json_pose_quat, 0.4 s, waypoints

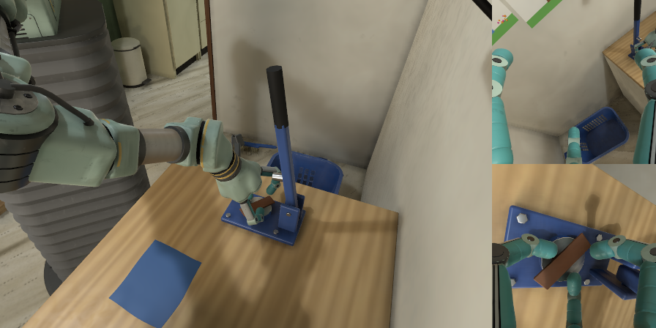R 426 -470 43, 51 4 -86, 50 -83 25, 41, tips 0 -29 133, 24 14 132, -24 15 132. L 434 3 519, 54 -77 -33, -83 -55 -6, 142, tips 0 82 147, 71 -41 147, -71 -41 147. Camera 217 -886 565, 28 69 -67, 93 -37 1
{"right": {"position": [0.426, -0.470, 0.043], "rotation": [0.057, 0.921, 0.285, 0.259], "gripper": 0.041, "thumb": [0.000, -0.029, 0.133], "index": [0.024, 0.014, 0.132], "middle": [-0.024, 0.015, 0.132]}, "left": {"position": [0.434, 0.003, 0.519], "rotation": [0.252, 0.712, -0.401, 0.519], "gripper": 0.142, "thumb": [0.000, 0.082, 0.147], "index": [0.071, -0.041, 0.147], "middle": [-0.071, -0.041, 0.147]}}

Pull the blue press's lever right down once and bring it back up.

{"right": {"position": [0.383, -0.477, 0.102], "rotation": [0.074, 0.912, 0.281, 0.289], "gripper": 0.061, "thumb": [0.000, -0.038, 0.141], "index": [0.034, 0.019, 0.140], "middle": [-0.034, 0.020, 0.140]}, "left": {"position": [0.434, 0.004, 0.519]}}
